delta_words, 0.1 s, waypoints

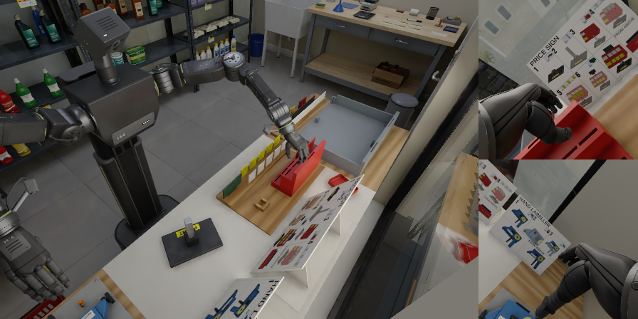R -358 534 223, 0 100 0, 78 0 -62, 81, tips 13 -10 103, 18 89 104, 3 90 105, -11 90 102, -24 88 86. L 232 745 759, 9 99 -8, -72 12 68, 36, tips 12 -15 104, 18 -64 106, 3 -63 105, -10 -64 102, -23 -66 92. Base. Camera 937, 1 70 71, 100 -2 0

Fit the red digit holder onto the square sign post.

R near 1 tipaway 0 L right 39 up 6 away 29 tipnear 1 ccw 2 tipright 1 open 1t500501500i500500500l500500500 B500499500
